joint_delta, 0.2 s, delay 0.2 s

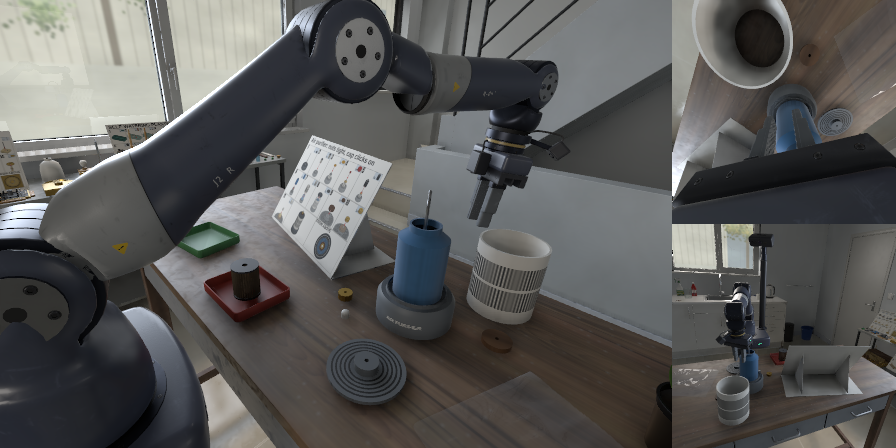R joints 11 62 27 3 98 24, 666 -107 214, -12 7 -99, -57 -82 1, 26. Torso joints 570. Base. Camera 104 -372 438, 59 70 -40, 77 -64 3

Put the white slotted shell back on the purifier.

R517504509488433777500 B500500500
